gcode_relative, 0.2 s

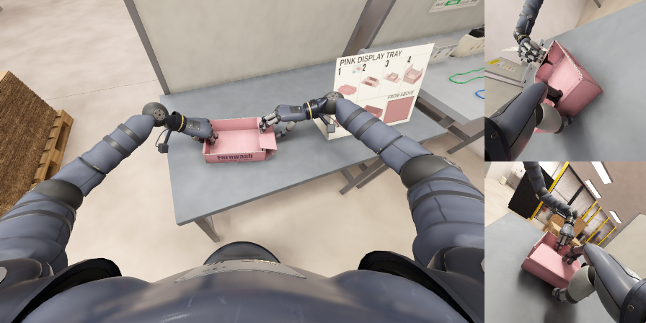R 557 -122 77, 0 50 -87, -1 87 50, 60, tips 15 9 124, 24 84 125, 6 85 125, -10 40 66, -21 39 59. L 558 125 26, 29 -12 -95, 3 99 -11, 5, tips 15 -35 124, 23 -55 123, 6 -55 123, -10 -44 55, -22 -42 51. Base. Camera 117 -2 553, 55 -1 -84, -2 -100 0

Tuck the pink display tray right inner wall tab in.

T1 G91 G1 X0.2 Y1.7 Z-2.8 A3.6 B0.4 C-0.2 S29.2
T1 M100 (thumb) 1.1 19.8 -3.4
T1 M100 (index) -0.6 -10.4 -0.5
T1 M100 (middle) -0.1 -9.7 -1.5
T1 M100 (ring) 0.0 0.0 -3.2
T1 M100 (little) 0.2 0.1 -2.6
T2 G91 G1 X0.1 Y-0.8 Z0.0 A1.4 B0.0 C0.4 S0.5
T2 M100 (thumb) 0.5 -4.5 -3.0
T2 M100 (index) -0.2 3.3 -1.1
T2 M100 (middle) 0.2 3.2 -1.1
